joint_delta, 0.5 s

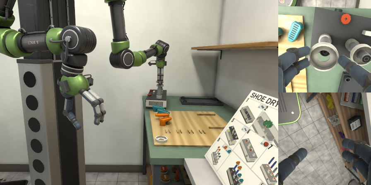R joints -1 -46 139 0 -111 1, 199 -218 191, 37 0 -93, 93 0 37, 60, tips 0 -39 145, 12 38 146, -12 38 146. L joints 66 0 108 -25 -77 -141, 215 633 204, 0 0 -100, -28 96 -1, 46, tips 0 31 145, 12 -32 146, -12 -32 147. Torso joints 791. Base. Camera 520 -685 396, -32 92 -21, 94 33 1

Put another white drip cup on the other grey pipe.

R499500500500500501501t500500500i500500500m500500500 L502498484497521506486t500492498i500507499m500505499 B500500500
